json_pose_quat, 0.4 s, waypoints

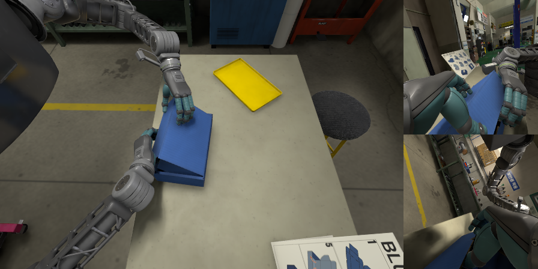R 367 17 82, 27 54 -79, -56 76 33, 56, tips 15 11 124, 21 82 126, 4 82 125, -13 83 122. L 416 100 165, -10 -49 -87, -72 63 -28, 72, tips 20 -1 124, 21 -88 125, 4 -88 125, -13 -89 121. Base. Camera 569 -244 667, -9 49 -87, 99 15 -2
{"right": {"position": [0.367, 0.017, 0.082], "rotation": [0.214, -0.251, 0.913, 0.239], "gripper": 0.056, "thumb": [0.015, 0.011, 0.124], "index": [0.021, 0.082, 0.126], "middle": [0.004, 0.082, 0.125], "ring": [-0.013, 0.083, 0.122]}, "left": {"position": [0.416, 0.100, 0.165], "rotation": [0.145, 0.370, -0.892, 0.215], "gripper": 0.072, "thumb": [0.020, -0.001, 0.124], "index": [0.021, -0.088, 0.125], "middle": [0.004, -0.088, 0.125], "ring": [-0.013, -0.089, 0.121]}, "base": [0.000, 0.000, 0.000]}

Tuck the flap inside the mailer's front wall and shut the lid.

{"right": {"position": [0.368, 0.017, 0.084], "rotation": [0.209, -0.249, 0.916, 0.237], "gripper": 0.055, "thumb": [0.015, 0.011, 0.125], "middle": [0.004, 0.081, 0.125]}, "left": {"position": [0.414, 0.098, 0.153], "rotation": [0.081, 0.333, -0.912, 0.227], "gripper": 0.065, "thumb": [0.011, -0.008, 0.124], "middle": [0.004, -0.089, 0.125]}}
